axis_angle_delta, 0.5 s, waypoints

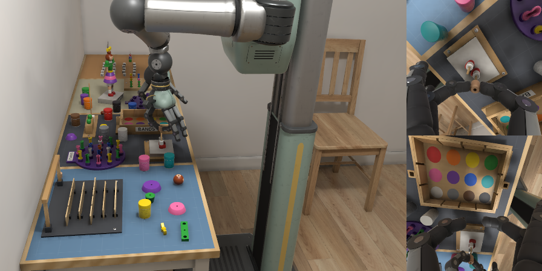R 335 -172 112, 0 0 -100, -98 -18 0, 23, tips 0 -21 129, 23 101 131, 0 19 130, -23 101 131. L 328 -18 79, -2 6 -100, 77 -64 -5, 10, tips 0 16 129, 23 -81 144, 0 -12 130, -23 -78 145. Base. Camera 421 1310 723, -16 -88 -44, -99 15 5

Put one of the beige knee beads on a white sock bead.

right position: 0.0 0.0 0.0; thumb: 0.0 0.0 -0.1; index: 0.0 0.3 -0.3; middle: 0.0 -0.1 0.0; ring: 0.0 0.2 -0.2
left position: 0.0 0.0 -1.2; gripper: 0.0; thumb: 0.0 -0.4 -0.2; index: 0.0 0.0 0.0; middle: 0.0 0.6 -0.3; ring: 0.0 0.0 0.0
base: 0.0 0.0 0.0
